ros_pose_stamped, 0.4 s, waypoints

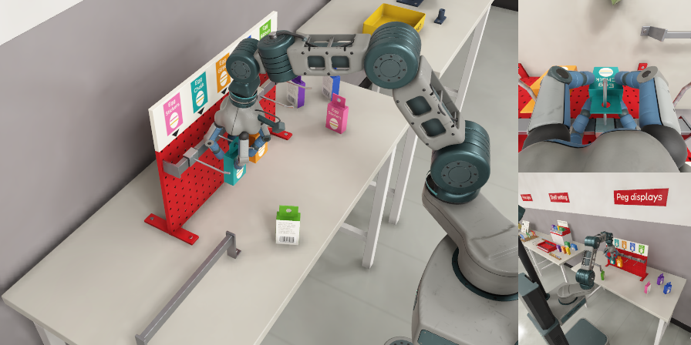R 664 -1 198, 15 -1 -99, 72 69 10, 52, tips 0 -36 157, 36 0 157, 0 35 157, -35 0 157. Base. Camera 95 866 1073, 37 -64 -67, -87 -50 0
pose: {position: {x: 0.6642, y: -0.0012, z: 0.1978}, orientation: {x: 0.394, y: 0.916, z: 0.026, w: 0.069}}
gripper: {position: 0.0518}
thumb: {thumb_x: 0.0000, thumb_y: -0.0362, thumb_z: 0.1570}
index: {index_x: 0.0360, index_y: 0.0000, index_z: 0.1573}
middle: {middle_x: 0.0000, middle_y: 0.0346, middle_z: 0.1567}
ring: {ring_x: -0.0355, ring_y: 0.0000, ring_z: 0.1567}
base: {forward: 0.0000, left: 0.0000, turn_left: 0.000}

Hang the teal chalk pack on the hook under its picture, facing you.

pose: {position: {x: 0.6661, y: -0.0011, z: 0.1977}, orientation: {x: 0.395, y: 0.916, z: 0.025, w: 0.068}}
gripper: {position: 0.0748}
thumb: {thumb_x: 0.0000, thumb_y: -0.0425, thumb_z: 0.1570}
index: {index_x: 0.0426, index_y: 0.0000, index_z: 0.1573}
middle: {middle_x: 0.0000, middle_y: 0.0507, middle_z: 0.1566}
ring: {ring_x: -0.0514, ring_y: 0.0000, ring_z: 0.1576}
